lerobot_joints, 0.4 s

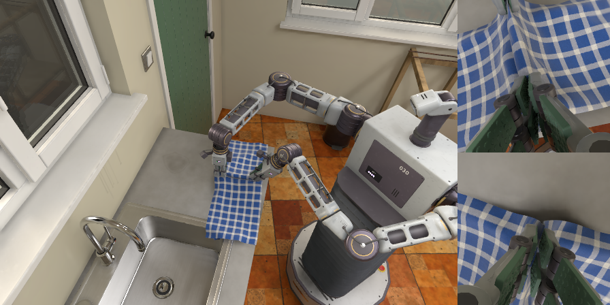R joints 94 74 -95 97 92 -86 64, 558 -463 996, 3 3 -100, -66 -75 -4, 5. L joints 64 -17 -75 82 41 -83 48, 438 -358 1006, 33 -40 -86, -67 -74 9, 3. Torso joints 363. Camera 974 276 2090, -35 -56 -75, -85 52 1
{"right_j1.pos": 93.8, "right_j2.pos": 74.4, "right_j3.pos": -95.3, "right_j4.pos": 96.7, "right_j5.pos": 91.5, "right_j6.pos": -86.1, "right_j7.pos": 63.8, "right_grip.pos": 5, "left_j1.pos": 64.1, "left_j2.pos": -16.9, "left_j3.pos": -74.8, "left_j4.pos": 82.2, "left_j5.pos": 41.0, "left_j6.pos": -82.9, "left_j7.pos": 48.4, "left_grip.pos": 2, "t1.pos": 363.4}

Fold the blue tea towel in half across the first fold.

{"right_j1.pos": 98.1, "right_j2.pos": 82.0, "right_j3.pos": -90.2, "right_j4.pos": 101.2, "right_j5.pos": 93.9, "right_j6.pos": -91.5, "right_j7.pos": 63.0, "right_grip.pos": 4, "left_j1.pos": 67.0, "left_j2.pos": -19.8, "left_j3.pos": -68.3, "left_j4.pos": 82.2, "left_j5.pos": 47.2, "left_j6.pos": -84.6, "left_j7.pos": 50.0, "left_grip.pos": 2, "t1.pos": 363.2}
